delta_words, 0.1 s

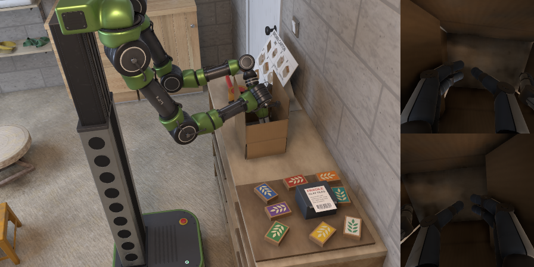R 201 1088 1407, 17 99 1, 12 -1 -99, 12, tips 0 -15 146, 12 14 147, -12 15 148. L 187 1087 1536, 17 99 2, 12 0 -99, 12, tips 0 16 146, 12 -14 147, -12 -14 147. Base. Camera 1193, -5 61 79, 100 8 0

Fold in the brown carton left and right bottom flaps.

R left 1 up 22 away 2 tipright 1 open 1t500500501i500500499m500502500 L left 1 up 23 near 3 tipright 1 open 1t500500500i500500500m500497500 B500500500
